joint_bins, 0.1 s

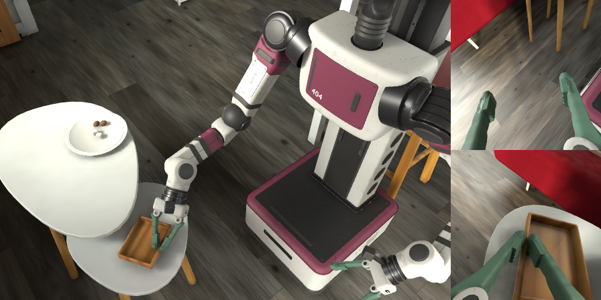R joints 21 8 62 -133 40 -50, 582 -109 445, 69 42 -59, 52 -85 0, 5. L joints -35 32 99 -90 35 -83, 284 270 427, 65 -43 -63, -58 -81 -5, 100. Torso joints 409. Camera 758 378 1392, -42 -51 -75, -78 63 1

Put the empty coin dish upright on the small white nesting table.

128 128 128 128 128 128 0 128 128 128 128 128 128 255 128
